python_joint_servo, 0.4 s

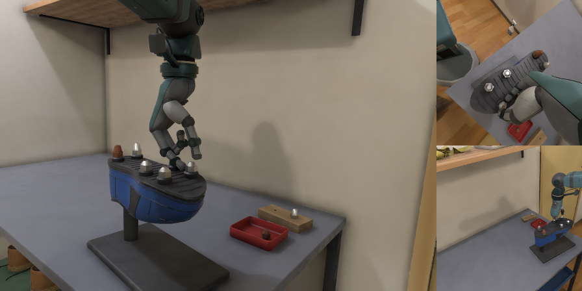R joints -41 15 84 80 -75, 428 277 214, 26 -54 -80, -34 73 -60, 12, tips 15 28 124, 15 65 125, 7 44 74. Torso joints 468. Base. Camera 209 -186 328, 51 84 -17, 86 -51 4
arm.servo_j([-0.707, 0.265, 1.466, 1.403, -1.304])
arm.gripper.move(0.012)
arm.move_thumb(0.015, 0.028, 0.124)
arm.move_index(0.015, 0.065, 0.125)
arm.move_middle(0.007, 0.044, 0.074)
torso.move(0.468)
base.move(0.000, 0.000, 0.000)

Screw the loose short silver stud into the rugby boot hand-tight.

arm.servo_j([-0.719, 0.155, 1.609, 1.378, -2.175])
arm.move_thumb(0.015, 0.027, 0.124)
arm.move_index(0.015, 0.066, 0.126)
arm.move_middle(0.006, 0.044, 0.074)
